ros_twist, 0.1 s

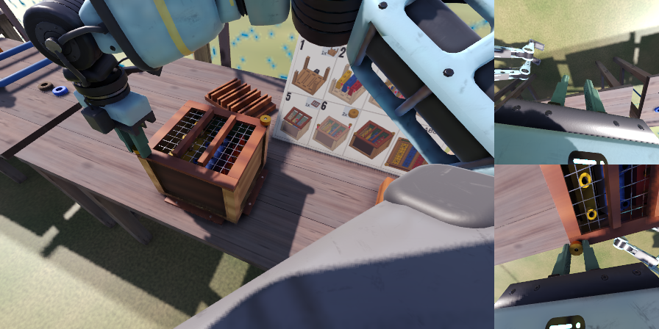R 549 11 163, -1 1 -100, -83 -56 0, 23. L 469 385 315, 0 -1 -100, 97 22 0, 30. Base. Head -29 52. Camera 189 -36 478, 55 -30 -78, -48 -88 0

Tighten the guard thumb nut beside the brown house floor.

right_twist: {linear: {x: 0.000, y: 0.000, z: 0.000}, angular: {x: -0.03, y: -0.01, z: -2.03}}
right_gripper: {position: 0.018}
left_twist: {linear: {x: 0.000, y: 0.000, z: 0.000}, angular: {x: 0.00, y: 0.00, z: 0.00}}
left_gripper: {position: 0.030}
cmd_vel: {linear: {x: 0.000, y: 0.000}, angular: {z: 0.00}}
head: {pan: 0.00, tilt: 0.00}
